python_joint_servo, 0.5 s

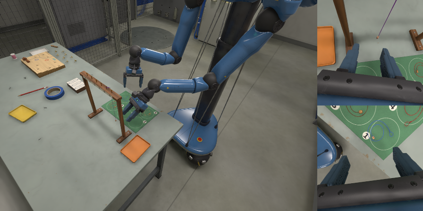R joints 11 6 110 6 -106 108, 496 -272 80, 20 7 -98, 88 -45 15, 94. L joints -31 24 72 -22 -50 -150, 684 -67 91, 77 -12 -63, -14 -99 2, 47. Torso joints 645. Camera 975 448 771, -50 -49 -71, -74 67 7
right.servo_j([0.190, 0.111, 1.915, 0.108, -1.842, 1.878])
right.gripper.move(0.094)
left.servo_j([-0.533, 0.425, 1.258, -0.388, -0.868, -2.615])
left.gripper.move(0.047)
torso.move(0.645)

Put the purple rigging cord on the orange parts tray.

right.servo_j([0.191, 0.111, 1.914, 0.109, -1.841, 1.877])
left.servo_j([-0.550, 0.450, 1.196, -0.422, -0.803, -2.610])
left.gripper.move(0.044)
